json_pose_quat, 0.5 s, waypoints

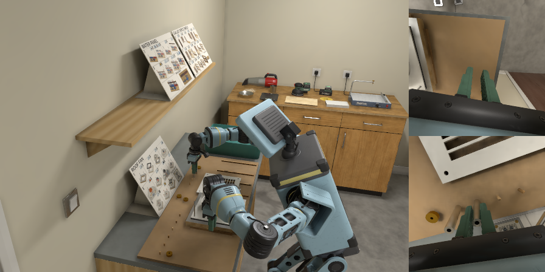R 601 -366 60, 1 1 -100, 22 98 1, 14. L 428 281 182, 1 1 -100, 29 96 1, 17. Base. Camera 330 1455 1141, 11 -90 -42, -99 -12 2
{"right": {"position": [0.601, -0.366, 0.060], "rotation": [0.003, 0.108, 0.994, 0.004], "gripper": 0.014}, "left": {"position": [0.428, 0.281, 0.182], "rotation": [0.003, 0.147, 0.989, 0.007], "gripper": 0.017}, "base": [0.000, 0.000, 0.000]}

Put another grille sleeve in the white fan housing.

{"right": {"position": [0.598, -0.352, 0.109], "gripper": 0.000}}
